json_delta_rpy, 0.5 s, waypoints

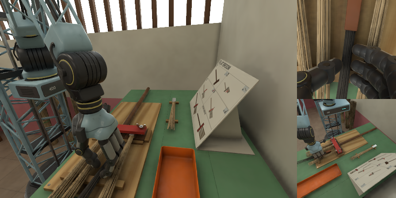R 594 -299 43, 0 -5 -100, 99 13 -1, 14, tips 0 -19 175, 30 18 178, 0 18 178, -30 18 178. Base. Camera 843 -561 377, -29 87 -39, 95 29 -6

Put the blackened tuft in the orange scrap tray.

{"arm": {"position": {"x": -3.3, "y": 45.0, "z": 35.5}, "rotation": {"roll": 6.2, "pitch": 0.9, "yaw": -1.0}, "grip": 0.27, "thumb": {"thumb_x": 0.0, "thumb_y": -14.1, "thumb_z": 0.0}, "index": {"index_x": 0.0, "index_y": 12.6, "index_z": 0.0}, "middle": {"middle_x": 0.0, "middle_y": 12.5, "middle_z": 0.0}, "ring": {"ring_x": 0.0, "ring_y": 13.0, "ring_z": 0.0}}}
